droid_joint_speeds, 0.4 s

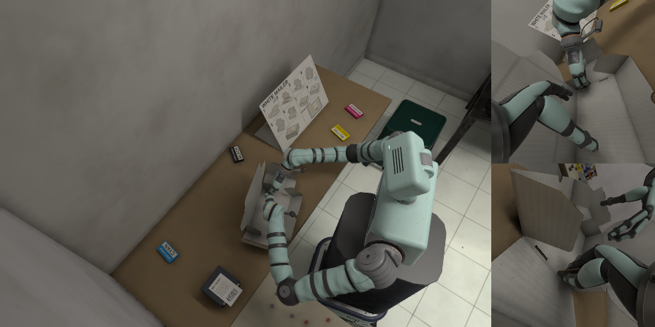R joints 28 22 -23 91 75 -76 -42, 503 -97 27, 35 2 -94, 10 99 6, 0, tips 14 35 104, 19 45 105, 3 48 105. L joints 53 39 -53 103 76 -71 28, 467 33 107, 0 0 -100, -53 85 0, 81, tips 13 11 103, 17 -90 104, 3 -90 105. Torso joints 285. Base. Camera 260 633 1542, 24 -46 -86, -93 -36 -6

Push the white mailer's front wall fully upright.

[0.02, 0.00, 0.00, -0.02, 0.03, -0.02, 0.01, 1.00, -0.003, -0.005, 0.001, 0.000, 0.000, -0.001, 0.002, -0.001, -0.003, -0.08, -0.03, 0.01, 0.17, -0.18, -0.02, 0.12, 0.15, -0.003, -0.029, 0.003, 0.000, 0.023, 0.003, 0.000, 0.027, 0.000, -0.002, 0.000, 0.000, 0.000]
